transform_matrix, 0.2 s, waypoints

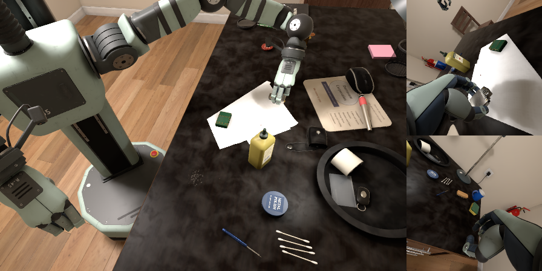R 502 21 227, 1 0 -100, 92 40 0, 5, tips 15 27 90, 15 53 92, 6 36 62, -8 34 56. L 335 606 48, 5 -1 -100, -62 79 -4, 31, tips 13 -18 104, 21 -61 105, 6 -61 105, -9 -36 47. Camera 739 178 603, -56 22 -80, 47 88 -9
right matrix: -0.398 0.917 0.006 0.502 0.917 0.398 -0.001 0.021 -0.003 0.005 -1.000 0.227; gripper: 0.005; thumb: 0.015 0.027 0.090; index: 0.015 0.053 0.092; middle: 0.006 0.036 0.062; ring: -0.008 0.034 0.056
left matrix: -0.787 -0.615 0.048 0.335 -0.617 0.787 -0.015 0.606 -0.029 -0.041 -0.999 0.048; gripper: 0.031; thumb: 0.013 -0.018 0.104; index: 0.021 -0.061 0.105; middle: 0.006 -0.061 0.105; ring: -0.009 -0.036 0.047

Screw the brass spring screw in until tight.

right matrix: -0.398 0.917 0.005 0.503 0.917 0.398 -0.001 0.020 -0.003 0.004 -1.000 0.226; thumb: 0.014 0.026 0.090
left matrix: -0.765 -0.643 0.005 0.333 -0.644 0.765 -0.003 0.620 -0.002 -0.005 -1.000 0.031; gripper: 0.016; thumb: 0.015 -0.045 0.095; index: 0.019 -0.048 0.102; middle: 0.005 -0.047 0.100
